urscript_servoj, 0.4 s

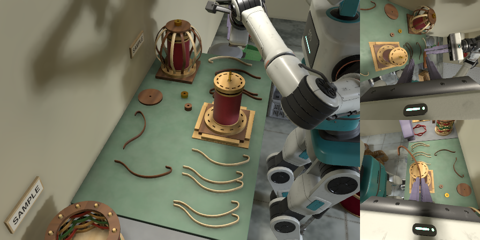R joints 115 62 -94 117 -49 67 -18, 381 -109 320, 1 64 -77, 95 -25 -20, 5. L joints 123 48 -93 114 -46 58 -115, 376 13 392, 5 -70 -71, -3 -71 70, 40. Torso joints 364. Base. Camera 412 1019 958, 10 -73 -68, -99 -13 -1
servoj([2.0009, 1.0877, -1.6371, 2.0365, -0.8544, 1.1778, -0.3143]) # right
rq_move(246) # right
servoj([2.1549, 0.8407, -1.6212, 1.9856, -0.8007, 1.0207, -2.0133]) # left
rq_move(176) # left
set_torso([0.364])
set_base([0.000, 0.000, 0.0000])

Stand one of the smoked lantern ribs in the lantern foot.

servoj([1.9664, 1.0225, -1.6216, 2.0335, -0.8284, 1.0691, -0.4641]) # right
rq_move(255) # right
servoj([2.1291, 0.7677, -1.6597, 2.0105, -0.8642, 0.9121, -1.9325]) # left
